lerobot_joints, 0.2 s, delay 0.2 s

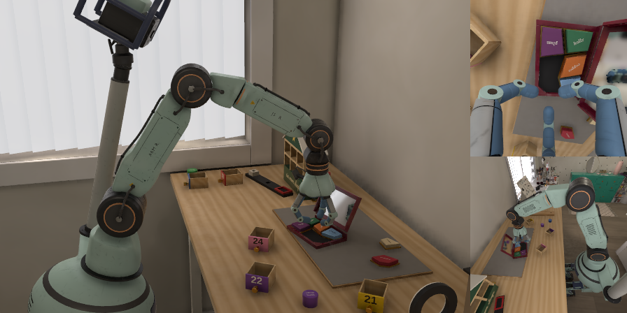R joints 10 11 94 4 58 -1, 497 -74 827, 4 1 -100, 98 -17 4, 35, tips 0 -26 132, 22 13 131, -22 13 131. Torso joints 52. Base. Camera -24 -1342 1467, 21 93 -31, 97 -23 -1
{"j1.pos": 9.8, "j2.pos": 11.4, "j3.pos": 94.4, "j4.pos": 4.0, "j5.pos": 58.5, "j6.pos": -1.4, "grip.pos": 24, "thumb_x.pos": 0.0, "thumb_y.pos": -25.7, "thumb_z.pos": 131.6, "index_x.pos": 21.7, "index_y.pos": 12.5, "index_z.pos": 131.3, "middle_x.pos": -22.0, "middle_y.pos": 12.8, "middle_z.pos": 131.4, "t1.pos": 51.6, "forward.pos": 0.0, "left.pos": 0.0, "turn_left.pos": 0.0}

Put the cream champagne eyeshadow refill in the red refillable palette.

{"j1.pos": 17.3, "j2.pos": 20.2, "j3.pos": 77.3, "j4.pos": 4.9, "j5.pos": 67.1, "j6.pos": -2.4, "grip.pos": 27, "thumb_x.pos": 0.0, "thumb_y.pos": -27.7, "thumb_z.pos": 132.6, "index_x.pos": 24.0, "index_y.pos": 13.2, "index_z.pos": 132.6, "middle_x.pos": -23.3, "middle_y.pos": 14.1, "middle_z.pos": 132.3, "t1.pos": 51.6, "forward.pos": 0.1, "left.pos": 0.1, "turn_left.pos": 0.0}
